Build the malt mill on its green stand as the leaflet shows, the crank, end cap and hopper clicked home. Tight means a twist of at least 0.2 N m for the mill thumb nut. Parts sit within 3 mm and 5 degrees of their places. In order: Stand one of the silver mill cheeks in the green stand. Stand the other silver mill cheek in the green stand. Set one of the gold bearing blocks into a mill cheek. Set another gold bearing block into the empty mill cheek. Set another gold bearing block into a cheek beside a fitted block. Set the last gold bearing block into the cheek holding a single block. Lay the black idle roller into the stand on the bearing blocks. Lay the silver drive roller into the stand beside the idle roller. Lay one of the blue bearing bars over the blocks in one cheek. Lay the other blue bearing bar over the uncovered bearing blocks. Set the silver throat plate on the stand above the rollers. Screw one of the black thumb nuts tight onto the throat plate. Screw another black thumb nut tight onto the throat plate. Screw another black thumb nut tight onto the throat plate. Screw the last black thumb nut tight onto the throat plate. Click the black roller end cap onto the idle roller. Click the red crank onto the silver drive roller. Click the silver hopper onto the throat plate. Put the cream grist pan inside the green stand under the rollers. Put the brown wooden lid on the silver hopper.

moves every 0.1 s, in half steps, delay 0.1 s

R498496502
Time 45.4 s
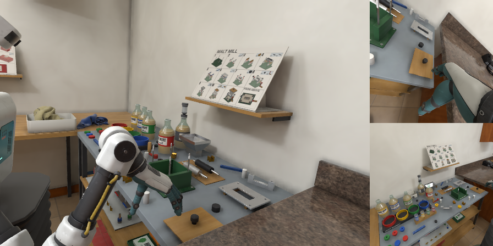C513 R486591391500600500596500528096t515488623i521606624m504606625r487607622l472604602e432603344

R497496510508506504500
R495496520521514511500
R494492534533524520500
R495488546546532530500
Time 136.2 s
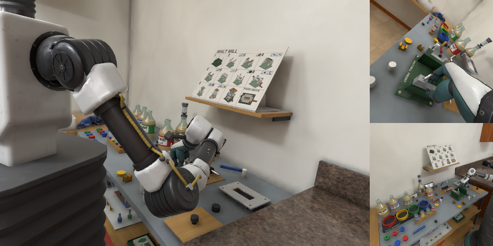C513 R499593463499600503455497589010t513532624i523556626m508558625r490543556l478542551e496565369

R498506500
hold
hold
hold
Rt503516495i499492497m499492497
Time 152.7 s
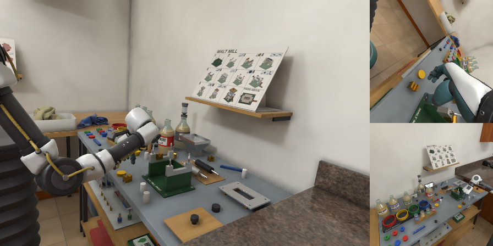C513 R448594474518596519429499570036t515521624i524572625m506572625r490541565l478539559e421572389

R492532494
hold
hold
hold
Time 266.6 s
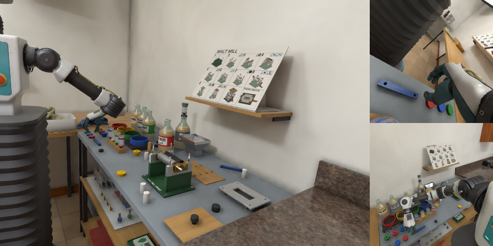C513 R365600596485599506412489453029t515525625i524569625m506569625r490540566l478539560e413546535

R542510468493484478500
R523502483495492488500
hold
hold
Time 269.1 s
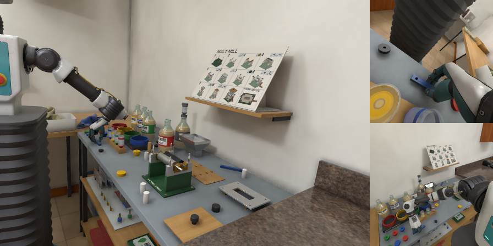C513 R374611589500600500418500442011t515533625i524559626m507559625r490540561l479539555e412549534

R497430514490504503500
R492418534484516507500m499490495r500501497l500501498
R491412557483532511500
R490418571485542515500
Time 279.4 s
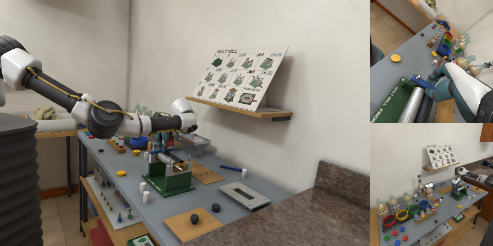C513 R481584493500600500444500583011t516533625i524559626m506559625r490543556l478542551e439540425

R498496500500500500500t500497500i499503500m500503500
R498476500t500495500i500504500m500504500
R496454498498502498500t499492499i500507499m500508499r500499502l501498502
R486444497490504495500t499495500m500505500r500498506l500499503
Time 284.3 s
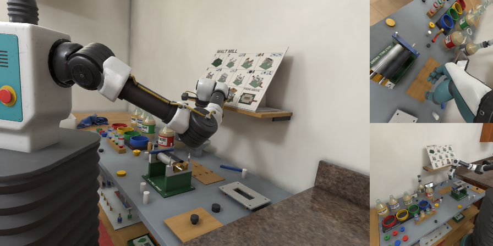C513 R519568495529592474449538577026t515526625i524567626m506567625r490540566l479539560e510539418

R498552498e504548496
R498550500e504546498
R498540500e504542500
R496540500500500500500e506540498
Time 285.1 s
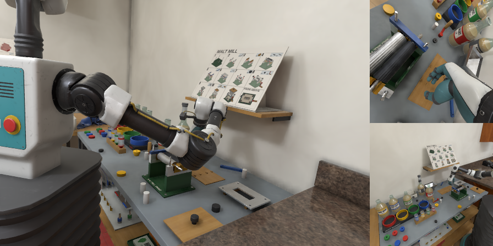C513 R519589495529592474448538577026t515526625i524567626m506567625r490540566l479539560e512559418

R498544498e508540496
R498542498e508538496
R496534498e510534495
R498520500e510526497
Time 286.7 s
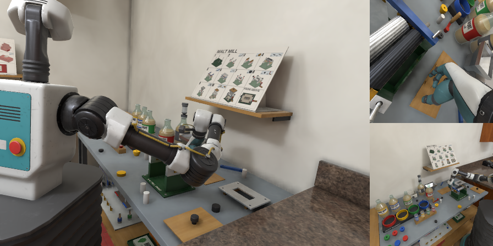C513 R519601495529592474448538577048t515506627i521590628m505548603r490540566l479539560e514569417

Ri496507498m501498489
Rm500499494
Rm500500496
R490500497498504506500t500516501i499489501
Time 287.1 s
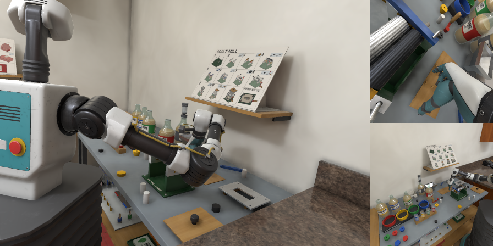C513 R519601495529592474448538577072t515488623i516606624m506543576r490540566l479539560e514569417

R480506493493510520500i500482502
R486514505495524526500t500514501i500484501
R512518529501544524500t500511500i500487500
R547516556509560514500t500513500i500488500
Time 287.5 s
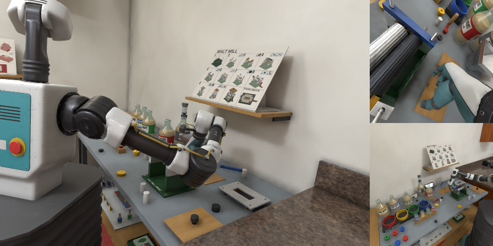C513 R517603495514594470453533582047t515504624i515588625m506544575r490540566l479539560e513571419

R578512572518566499500t500513500i500488500
R598504575523564487500t500511500i500488500
R610496572525558479500t500509500i500495500
R616490566525552475500t500507500i500495500
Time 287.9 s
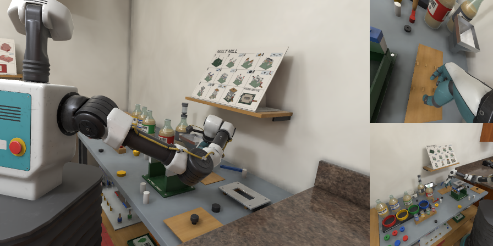C513 R532606509503597477492523597025t515518625i515574625m506544575r490540566l479539560e511572426

R620486562525548473500t500502500i500496500
R615484554523542475500i500498500
R607482550519534477500t500506499i500493499m500500499r500500499l500501499
R584486543513526479500t500501500i500499500r499500500l500501500
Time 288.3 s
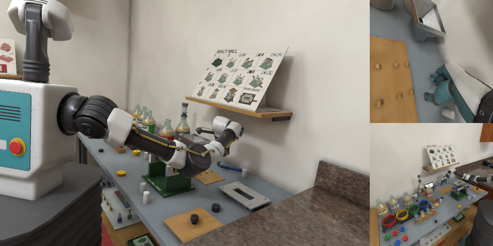C513 R556604521512599489524507597020t515522625i515570625m506544575r490540566l479539560e510569436

R558492533509516485500t501507499i501493499m500500499r500500499l500500499
R531494520505508490500t500499500i499502500m500500501r500500501l501500501
R512494507i499502500m500500501
hold
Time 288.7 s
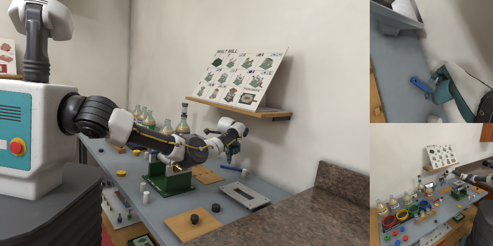C513 R566603527518598493534501594013t515527624i516566625m506543574r490540565l478539559e509566442

R500496498
hold
hold
hold
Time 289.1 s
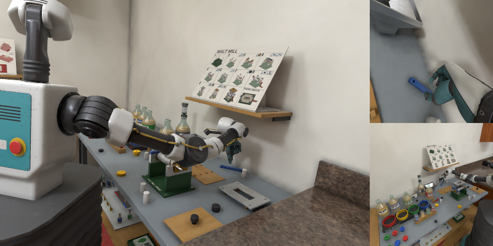C513 R567603528520598493534500594017t515525624i515569625m506544574r490540566l479539560e508566442

R496494498
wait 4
R502516496
R508538494
R508548492
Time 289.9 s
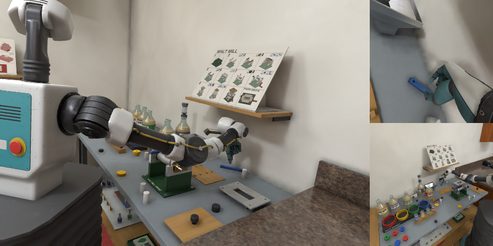C513 R568605527520598493534500594017t515525624i515569625m506544574r490540566l479539560e508567442

R506542494t500504500i500496500
R502524496
R498506498500498500500t500504500i500496500
R496496498500500500500t500504500i500496500
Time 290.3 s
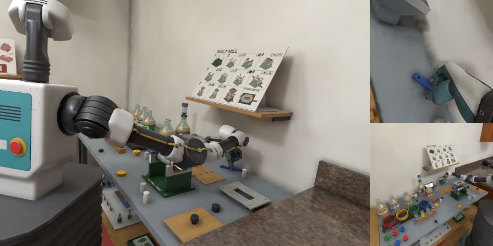C513 R569613527520598493534500594013t515528624i515567625m506543574r490540566l479539560e508568443

Rt500504500i500495500
R498498498i500495500
Rt500503500i501495500
Rt500504500i501494500
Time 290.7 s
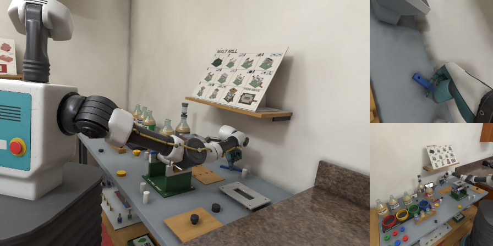C513 R569613527520598493534500594007t515531624i515563626m506543574r490540566l479539560e507568443

Rt500504500i501494500
Rt500502499i500495498
Rt501510497i502488496m500500498r500501498l500500498
Rt502517494i503482493m500500497r500500497
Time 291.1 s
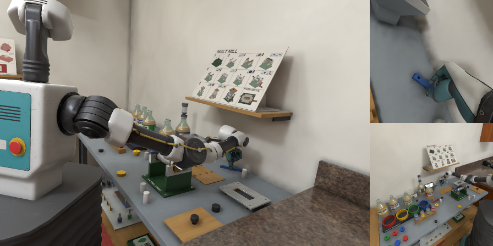C513 R569613527520598493534500594004t515533624i516560626m506544574r490540566l479539560e507568443

R496486496t502520493i503481493l500500497
R494468496t502520493i504480492m500500497r500500497
R482454501502496500500t502517494i503484494m500500497r500500497l501500497
R460454508506490498500t501511497i502490497m500500497r500500497
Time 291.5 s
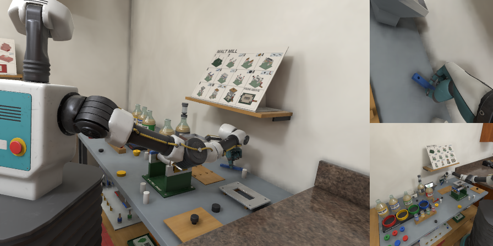C513 R569610527520598493534500594003t515534624i517559626m506544571r490540563l479539557e508568442

R445464511508488498500t501508498i499491497m500500497r500500497l501501498
R443472511506488500500m500500497r500500497l500500498
R456482506504490500500t501511497i501489496m500500497l500500498
Ri502490497m500500497r500501497l500500498
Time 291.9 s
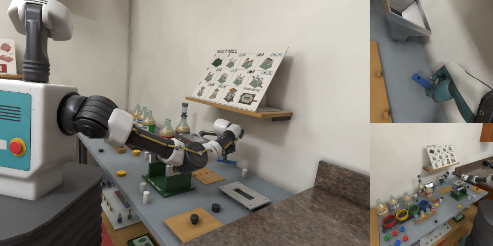C513 R559604530521598499526495596004t515533624i516559626m506544567r491540559l479540553e508571438

R492494498t501510497i501491497m500500497l500501498
R498494498500500502500
Ri501491497m500501498r499501499l500501499
Rl500501499
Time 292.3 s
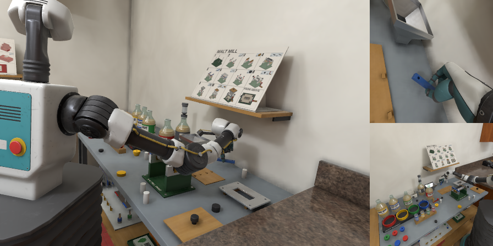C513 R558603530521598499525495597004t515533624i516559626m506544564r490541557l479541552e508571437

R496496498 B499501499
Rr500502499 B493505492
B483514479
B472524465
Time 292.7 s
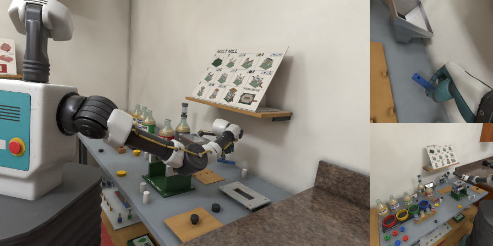C513 R559605523520598498528496596004t515533624i516560626m506545563r490543556l478542551e506571431

B463532454
B458536448
B457538446
B461534450
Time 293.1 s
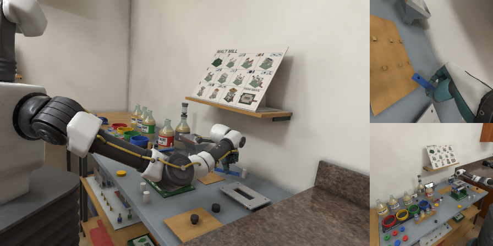C513 R555603488521598496540495591004t515533624i516560626m506545563r490543556l478542551e495571408

B466529457
B476521469
B488511485
hold
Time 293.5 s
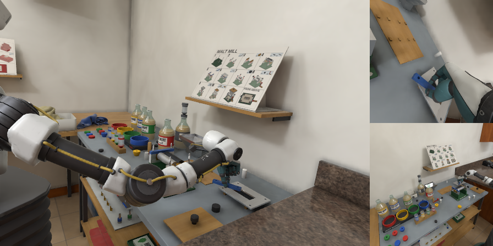C513 R549602458520598494550495586004t515533624i516560626m506545563r490543556l478542551e477571384

hold
hold
hold
hold
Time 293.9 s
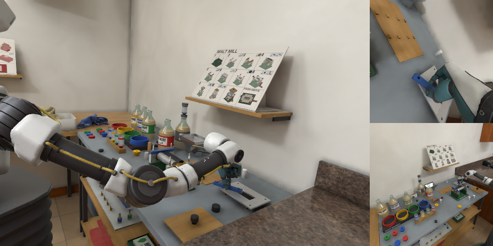C513 R550604460519598494550496586004t515533624i516560626m506545563r490543556l478542551e477571384

hold
hold
hold
hold
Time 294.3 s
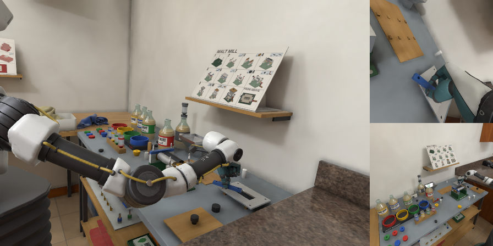C513 R550603459520598494550495586004t515533624i516560626m506545563r490543556l478542551e477571383

hold
R492466502500498500500
R486436507502494500500
R471404516502484502500t502510497i502490497
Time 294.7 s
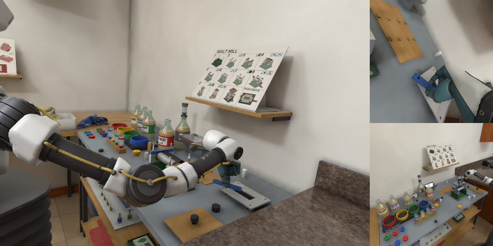C513 R549600460520598494549495587004t515533624i516560626m506545563r490543556l478542551e477570384

R451392523502472504500t502509497i502491497
R433386524502462504500t502510497i502490497
R417392521500454504500t501512496i501488496
R405402515500444502500t501514495i501486495
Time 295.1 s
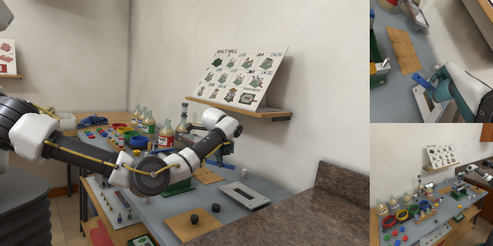C513 R537578465518598500528495596004t516533624i516559626m506545563r490543556l478542551e480564386

R396410512500436500500t501516495i502484494
R392426502500432498500t502518494i503482493
R390440494498430496500t502520493i503480492
R393464488498428494500
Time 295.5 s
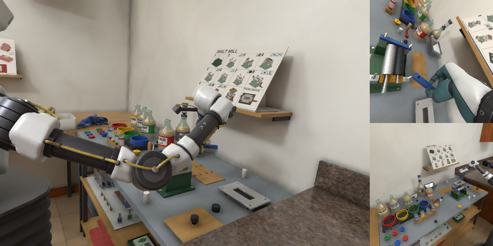C513 R517564466518598508483496599003t516534624i516559626m506545563r490543556l478542551e480562388

R403488485498430494500t502519493
R425524484496444496500
R447548487494460498500
R471552492494478500500
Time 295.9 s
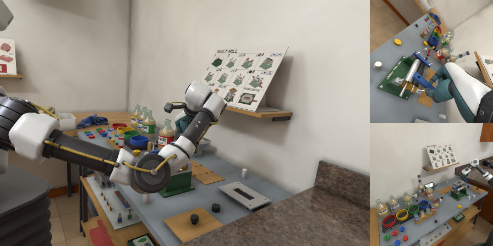C513 R502566464518598512447499585003t516534624i515559625m506545563r490543556l478542551e479566387

R486540495t502516495i503483494
R494520498498498502500t501510497i502489496m500500499
Rt501508498i502491497
hold
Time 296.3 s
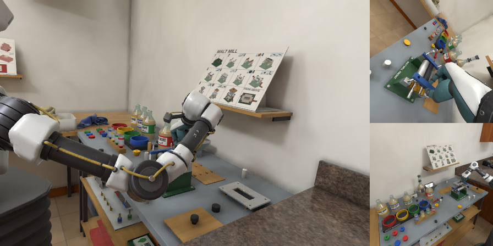C513 R501572463517598511444500583004t516534624i516559626m506545563r490543556l478542551e478568385

hold
R498496498t501510497i501491497
hold
hold
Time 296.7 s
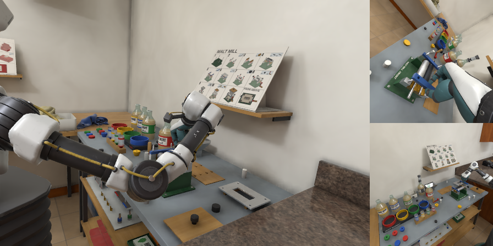C513 R501572463517598511444500583004t516533624i516559625m506545562r490543556l478542551e478568385

R498498498
R498500500
R498502500502500498500
R498504500
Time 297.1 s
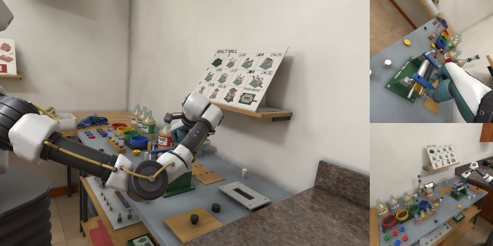C513 R501573464517598511444500583004t516533624i516560625m506545562r490543556l478542551e478568385

R498506498
R498506498
R498506498
R496506498
